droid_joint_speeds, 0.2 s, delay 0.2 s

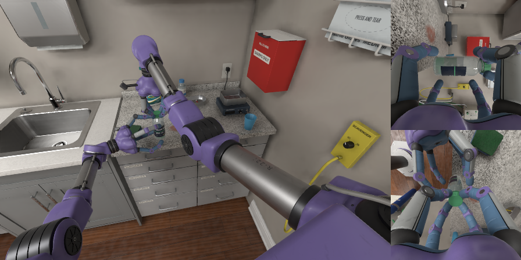R joints 70 -7 45 64 -155 128, 770 -181 1094, 0 0 -100, 55 -84 0, 31, tips 0 -25 179, 24 1 178, -2 25 178, -25 0 179. L joints 51 -12 28 -118 84 -79, 766 -156 1004, 16 -99 -1, 71 11 70, 114, tips 0 67 179, 68 0 179, 0 -67 178, -68 1 178. Head -27 40. Camera 96 -39 1540, 69 -35 -64, -45 -89 0

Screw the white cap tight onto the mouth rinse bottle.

[0.30, 0.06, -0.74, -0.72, 0.98, -0.79, 0.92, 0.000, 0.000, 0.000, -0.002, -0.006, 0.001, 0.005, 0.002, -0.003, 0.000, 0.000, 0.000, -0.28, 0.22, 0.58, -0.07, 0.28, 0.19, 0.41, 0.000, 0.000, 0.000, 0.000, 0.000, 0.000, 0.000, 0.000, 0.000, 0.000, 0.000, 0.000, 0.00, 0.00]
